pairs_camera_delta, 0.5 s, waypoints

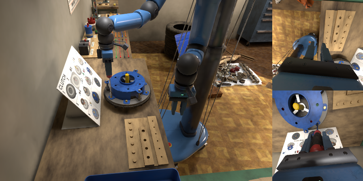R -137 -99 910, -2 78 62, 18 61 -77, 33. L 173 86 761, -2 79 61, -100 -4 2, 24. Base. Camera 742, 1 -78 -63

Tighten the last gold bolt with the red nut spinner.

R: position x=+1 y=-8 z=-6 grip=-33 | L: position x=+0 y=+0 z=+1 rotation rx=+0.1 ry=-0.2 rz=+0.4 | base forward=+0 left=+0 turn_left=+0.0
